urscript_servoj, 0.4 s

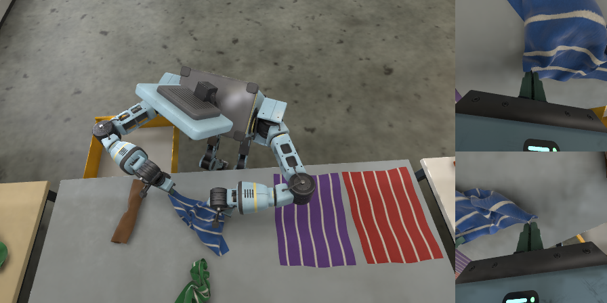R joints 127 37 -84 111 97 -85 82, 480 -99 882, 3 21 -98, -12 -97 -21, 2. L joints 137 39 -98 110 100 -86 64, 484 161 865, 0 0 -100, -10 -99 0, 2. Torso joints 295. Base. Camera 707 327 2000, -41 -20 -89, -34 94 -5
servoj([2.2219, 0.6465, -1.4636, 1.9429, 1.6925, -1.4763, 1.4305]) # right
rq_move(249) # right
servoj([2.3925, 0.6861, -1.7161, 1.9285, 1.7388, -1.5076, 1.1228]) # left
rq_move(250) # left
set_torso([0.295])
set_base([0.000, 0.000, 0.0000])

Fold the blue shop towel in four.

servoj([2.3155, 0.6406, -1.4000, 1.8828, 1.8134, -1.6142, 1.3485]) # right
rq_move(255) # right
servoj([2.4966, 0.7166, -1.6250, 1.8933, 1.8846, -1.6039, 1.1342]) # left
rq_move(255) # left
set_torso([0.298])
set_base([0.000, 0.000, -0.0001])
